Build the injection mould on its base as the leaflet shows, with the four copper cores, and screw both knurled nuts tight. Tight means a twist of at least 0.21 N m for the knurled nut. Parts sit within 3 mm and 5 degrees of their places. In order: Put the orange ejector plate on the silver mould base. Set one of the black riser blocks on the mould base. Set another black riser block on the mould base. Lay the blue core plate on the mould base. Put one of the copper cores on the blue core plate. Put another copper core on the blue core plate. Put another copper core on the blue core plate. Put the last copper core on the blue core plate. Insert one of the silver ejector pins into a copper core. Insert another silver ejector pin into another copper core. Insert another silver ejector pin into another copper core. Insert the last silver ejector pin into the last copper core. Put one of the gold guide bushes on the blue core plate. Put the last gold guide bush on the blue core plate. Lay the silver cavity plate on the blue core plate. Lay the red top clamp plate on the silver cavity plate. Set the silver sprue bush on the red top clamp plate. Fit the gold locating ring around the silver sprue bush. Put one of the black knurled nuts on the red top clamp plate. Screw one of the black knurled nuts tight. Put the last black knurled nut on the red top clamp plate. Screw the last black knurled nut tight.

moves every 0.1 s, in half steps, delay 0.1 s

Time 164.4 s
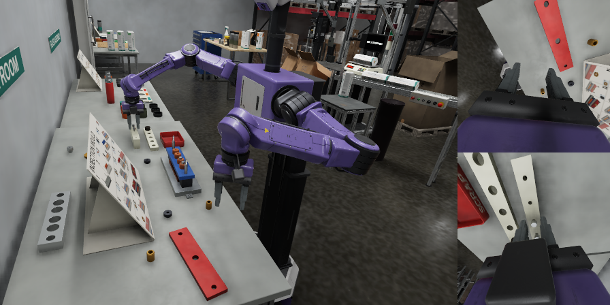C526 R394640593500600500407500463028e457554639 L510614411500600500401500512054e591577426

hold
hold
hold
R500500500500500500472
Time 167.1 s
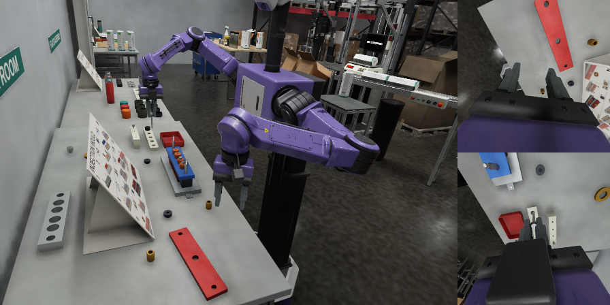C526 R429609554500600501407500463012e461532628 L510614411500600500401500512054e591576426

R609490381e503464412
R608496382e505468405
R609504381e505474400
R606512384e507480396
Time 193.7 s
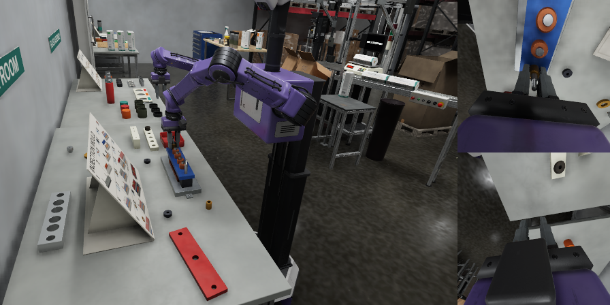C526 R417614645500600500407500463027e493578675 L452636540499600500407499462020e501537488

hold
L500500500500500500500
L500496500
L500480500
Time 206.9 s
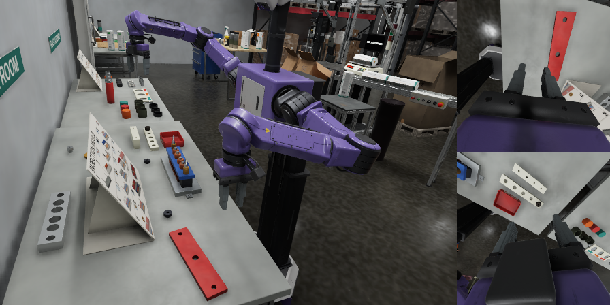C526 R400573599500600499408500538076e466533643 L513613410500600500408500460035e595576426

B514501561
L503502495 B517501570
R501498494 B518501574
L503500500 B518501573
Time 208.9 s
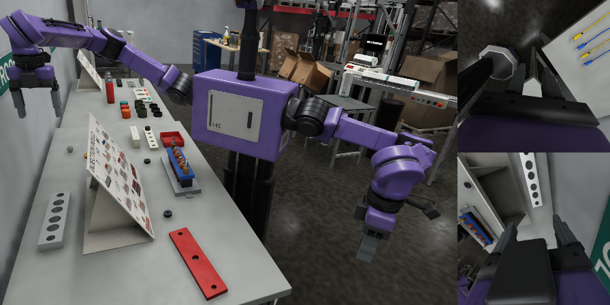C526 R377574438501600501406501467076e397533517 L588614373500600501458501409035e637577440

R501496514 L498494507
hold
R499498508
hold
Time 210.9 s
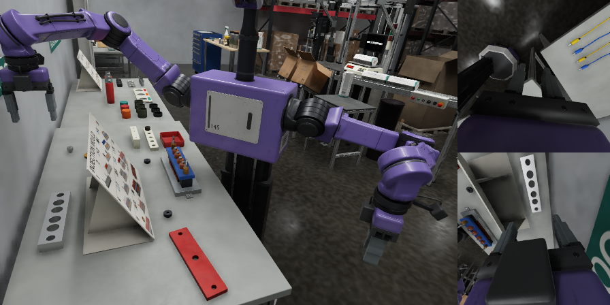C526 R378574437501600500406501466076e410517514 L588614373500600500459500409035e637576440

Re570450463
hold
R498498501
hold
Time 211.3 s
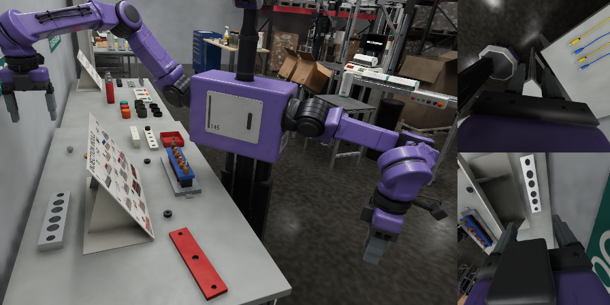C526 R378573437501600500406501467076e419511509 L589614373500600500459500409035e637576440

hold
hold
hold
hold
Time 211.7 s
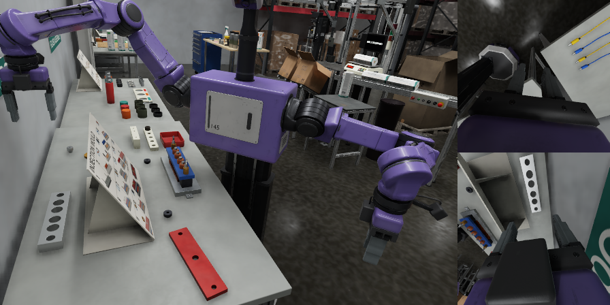C526 R378573437500600500406500467076e419510509 L588614373500600500459500409035e637576440

R502516499
R502536499
R502570496
R503598495
R505622491500498500500
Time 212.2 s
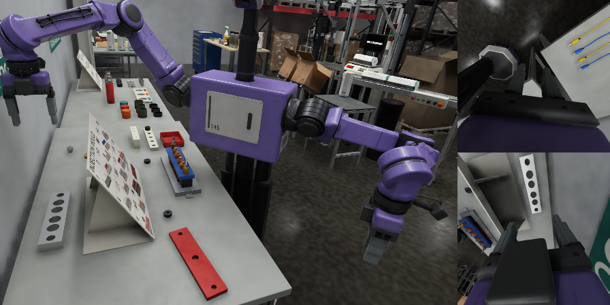C526 R378577436500600500406500467076e418511509 L588614373500600500459500409035e637576440

R507636489
R508642491
R506644492
R506646492498498501500
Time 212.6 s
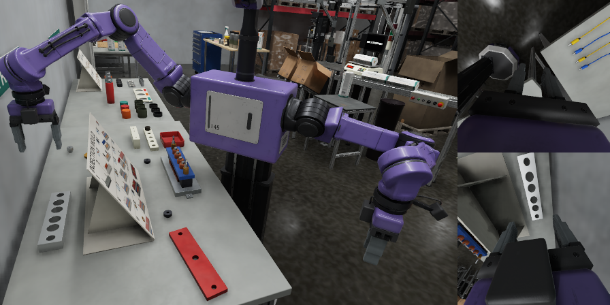C526 R379597435501600500406501466076e415515505 L588614373500600500459500409035e637576440

R506646492
R506646492
R505642493
R505626496
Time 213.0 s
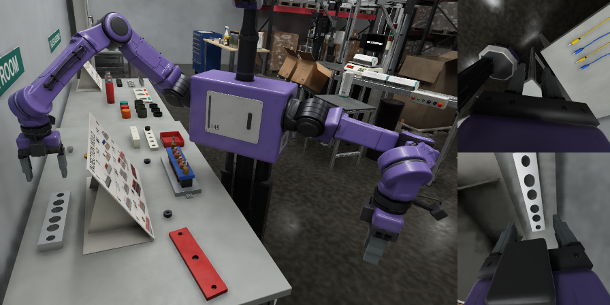C526 R380619434500600500406501465076e411521498 L588614373500600500459500409035e637576440

R503606497
R502580499
R502556499
R500536500
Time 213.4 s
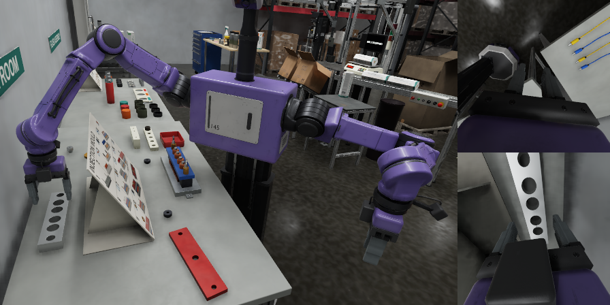C526 R380637433500600500406500465076e408529492 L588614373500600500459500409035e637576440

R500524500
R500516500
R500512500
hold
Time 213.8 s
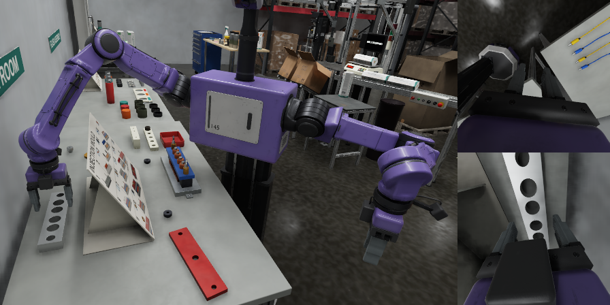C526 R380642433500600500406500465076e407531490 L588614373500600500459500409035e637576440

hold
hold
R500500500
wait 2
R500514500
R498528501501498502500
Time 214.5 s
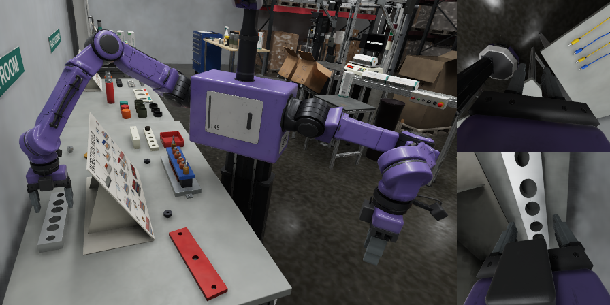C526 R380643433500600500406500465076e407532490 L588614373500600500459500409035e637576440

R498542501
R498550501
R498548501
R498542501
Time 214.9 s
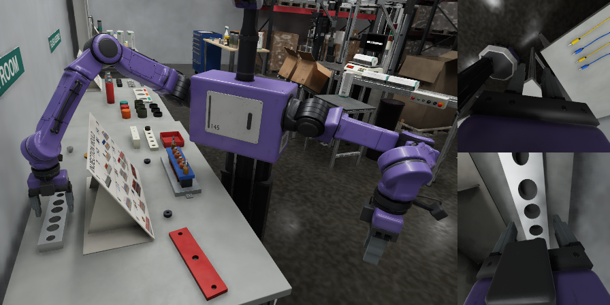C526 R380649433500600501407500464076e406536487 L588614373500600500459500409035e637576440

R498530501
R500520500
R500514500
R500512500
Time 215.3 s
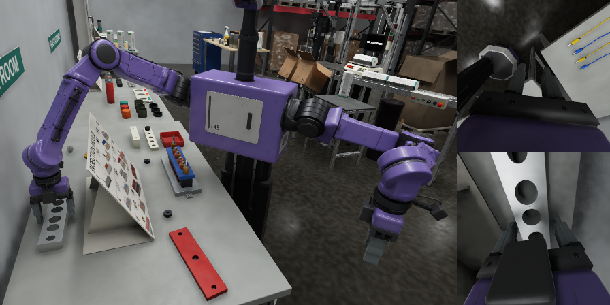C526 R380653433500600500407500464076e406538486 L588614373500600500459500409035e637576440

hold
hold
hold
hold
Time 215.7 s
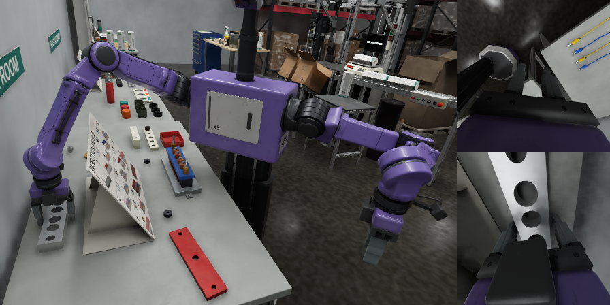C526 R380655433499600500407500464076e405539485 L588614373500600500459500409035e637576440

R500500500500500500460
R500500500500500500460
R500500500500500500460
R500500500500500500490
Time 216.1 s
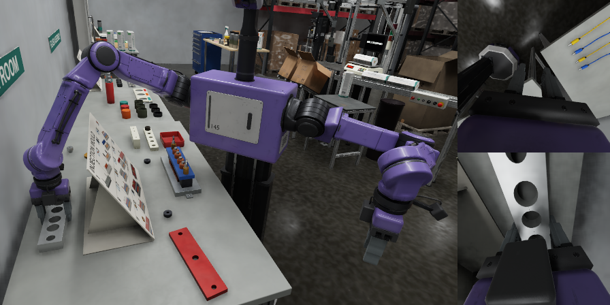C526 R380655433500600500406500465058e405539485 L588614373500600500459500409035e637576440

R500500500500500500490
R500500500500500500490
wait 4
R500482500
R500458500
R500418500
R502380499
R503348500500498500500
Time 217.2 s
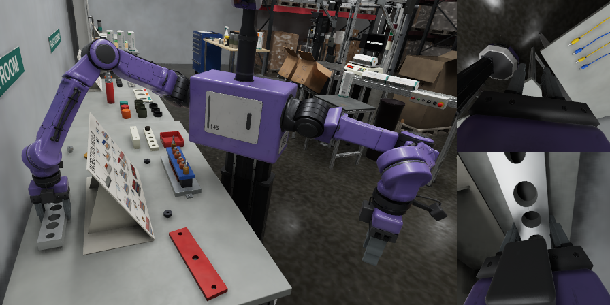C526 R379651433500600501407500464058e406536486 L588614373500600501459500409035e637576440

R506336501500496500500
R507330499500494500500e525428565
R513332500500492500500e528434562
R518332500500490500500
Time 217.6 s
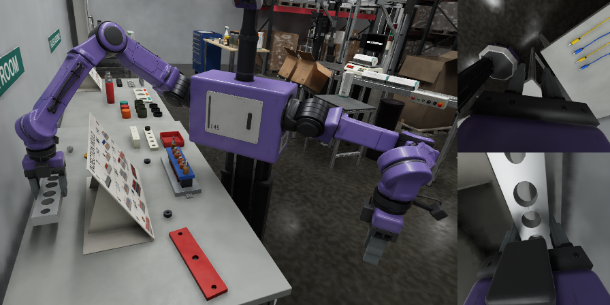C526 R380626433500600501407500463058e411522497 L588614373500600500459500409035e637576440

R527334501500488500500
R540338501500486500500
R552346501498486501500
R567362499498486501500
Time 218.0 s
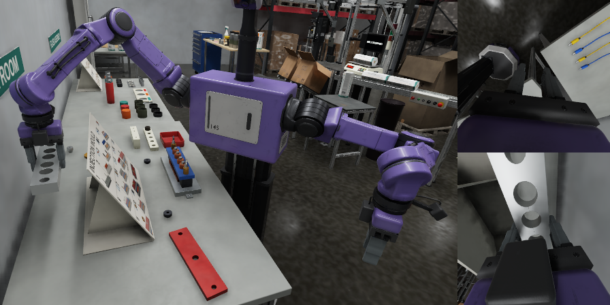C526 R384602433500600501410500457058e417513505 L588614373500600500459500409035e637576440

R580378499500486500500
R591400500500486500500
R602422501500488500500
R619446500500488500500
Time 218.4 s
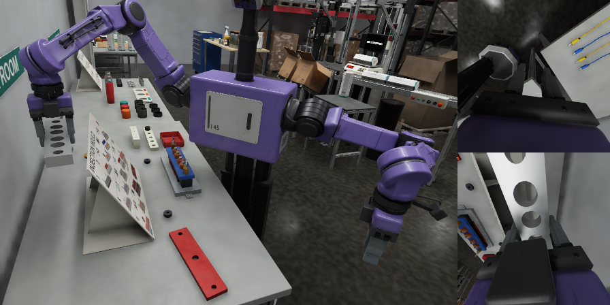C526 R394586433499600501412500452058e423508509 L588614373500600500459500409035e637576440

R633466501500488500500
R649482501500488500500e545474520
R655492502500488500500e527484520
R647502503499488498500e513492513
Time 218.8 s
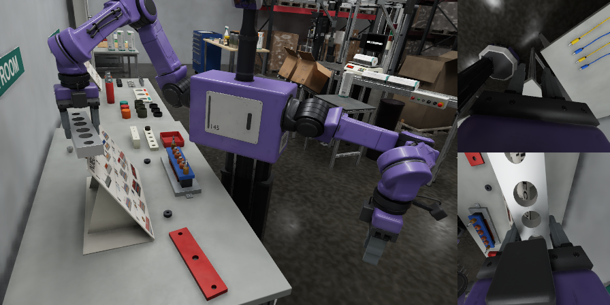C526 R412580433499600500415500447058e431503512 L588614373500600500459500409035e637576440

R632510502499490498500e509494505
R601514502
R572516503
R545518501
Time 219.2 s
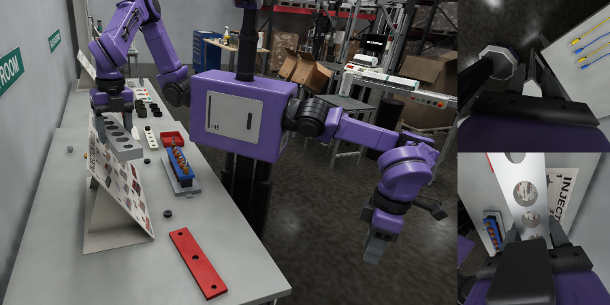C526 R433582433499600500418500442058e433502514 L588614373500600500459500409035e637576440

R528518500500498500500
hold
R508504501500498500500
hold
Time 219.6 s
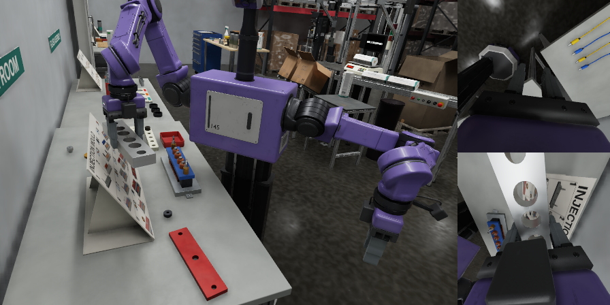C526 R438586433499600500419500442058e434502512 L588614373500600500459500409035e637576440

hold
hold
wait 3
B499500506
B497500516
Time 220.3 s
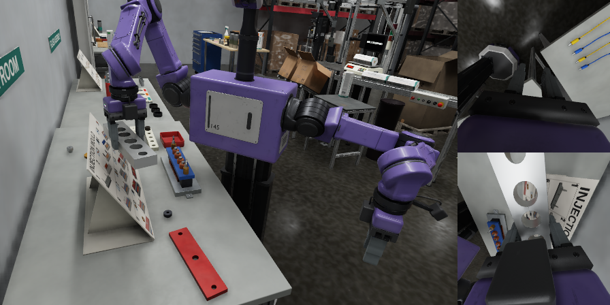C526 R439586433500600500419500441058e434502512 L588614373500600500459500409035e637576440

B494500529
L505500503 B491500541
B489499553
R504492502 B487499563
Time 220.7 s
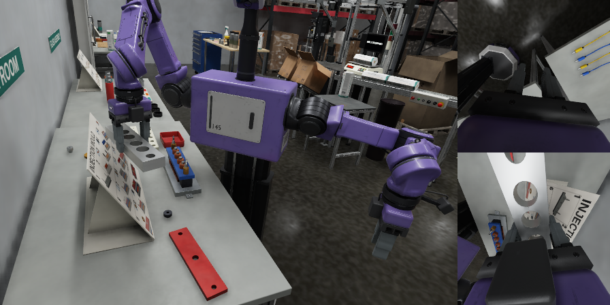C526 R445586430500600500423500436058e435502508 L598614379500600501465501406035e642576449

L504498505 B485499571
R503494500 L503498503 B484499577
B483499583
B482498587
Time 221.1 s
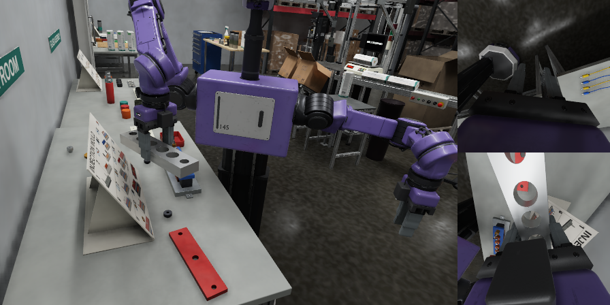C526 R466586421499600500438500421058e441502494 L627614405500600500486500401035e656576487

L503500503 B481498588
B481498588
B482498584
B483498580
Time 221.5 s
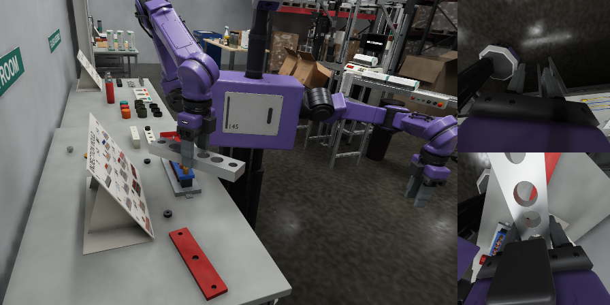C526 R492586418499600500458500409058e451502482 L652614440499600500509500400035e661577526

B485499573
B486499565
B488499556
B490499546
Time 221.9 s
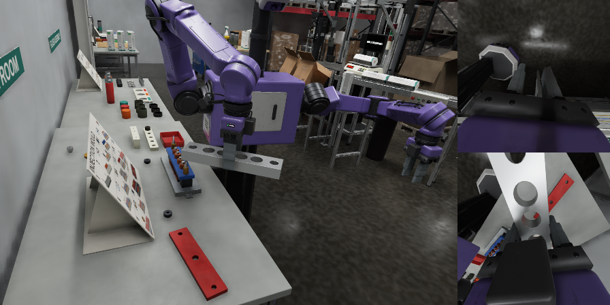C526 R514586419499600500477500403058e460502475 L666614472499600500529500404035e658577557

L497498500 B493499534
R497496500 B495499521
R496496498 L496500495 B497499508
L498500494 B492499500
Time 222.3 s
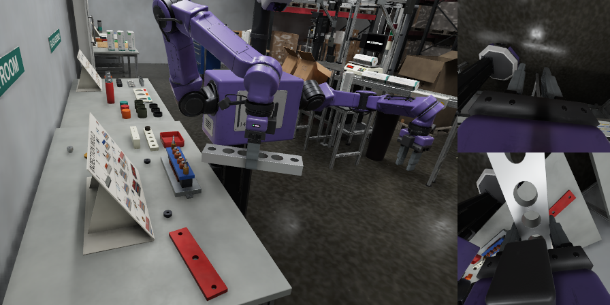C526 R523586421499600500486500401058e463502472 L670614488499600500537500407035e655576569

B480500498
B465500499
R494488515 B453499501
B443499502
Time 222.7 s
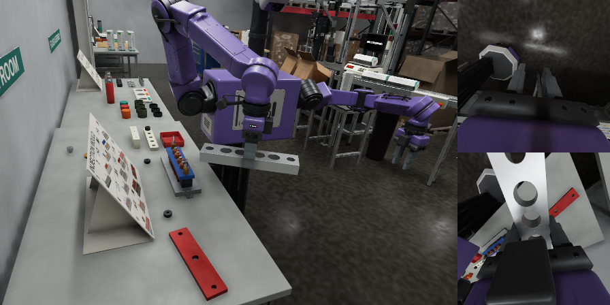C526 R520587426499600501485501401058e460502479 L667614491499600501537501407035e653576574

B437500499
B436500498
B439500499
B445500501
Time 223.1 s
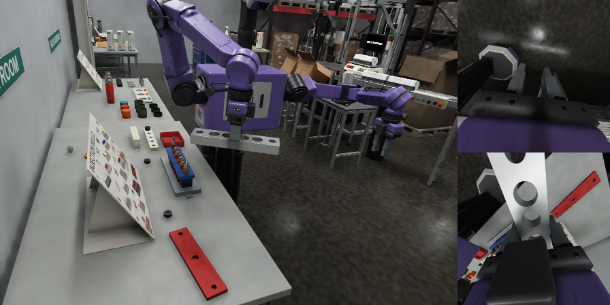C526 R511586451499600500486500401058e451502502 L658614516499600500537500407035e644576597

B455500500
B468500500
B482500500
B494500497
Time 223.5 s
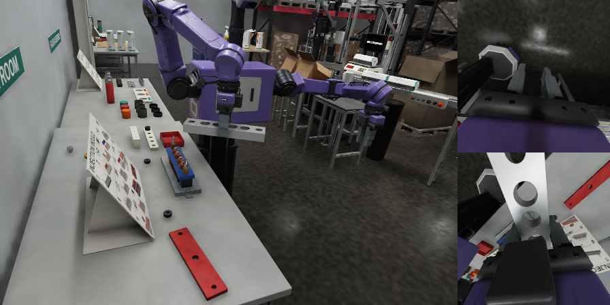C526 R503585470500600499486499401058e444502520 L651613535500600500537500407035e637576615

B500500491
B501500481
B501500470
R495492507 B500500460
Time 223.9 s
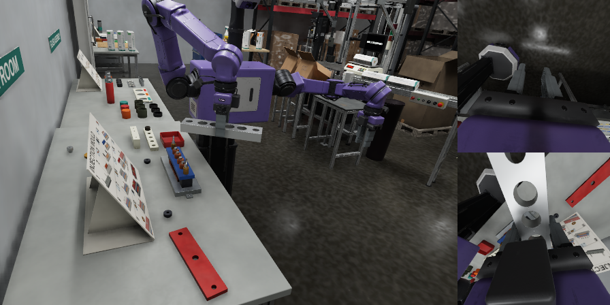C526 R500586469499600500482500402058e441502524 L649614530499600500534500406035e638576610

L495496504 B500500452
L497498500 B500500444
L497500497 B500500436
R499496498 B500500430
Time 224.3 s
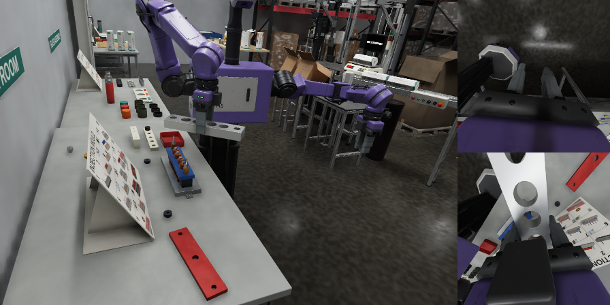C526 R483586472499600500469500405058e432502535 L639614510500600500520500402035e640576589

R497494503 B500500425
B500500420
L498498501 B500500416
B500500414
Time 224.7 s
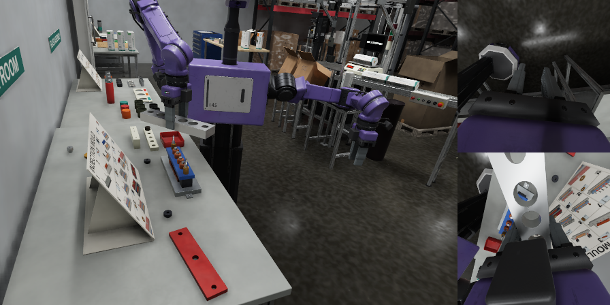C526 R462586478499600500451500413058e424502547 L623614486500600500502500400035e639575567

B500500414
B500500414
B500500416
B500500418
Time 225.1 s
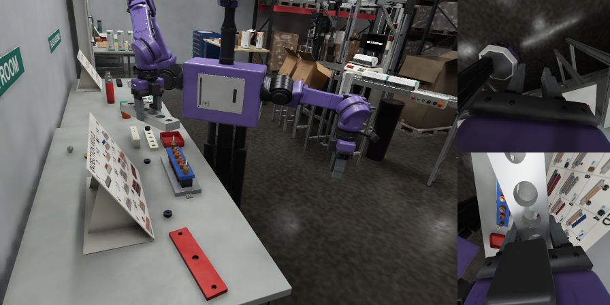C526 R434586494500600500429500429058e416502573 L591614458500600501474500403035e627575527

B500500422
B500500427
B500500434
B500500441
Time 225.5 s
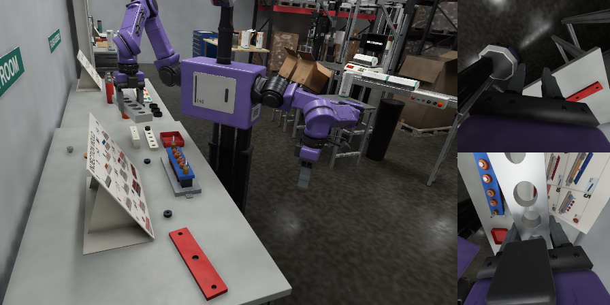C526 R415586511500600500416500446058e416502592 L561614442500600501454500411035e612575503

L504500502 B500500448
R503494500 B500500457
B500500466
L504500502 B500500476
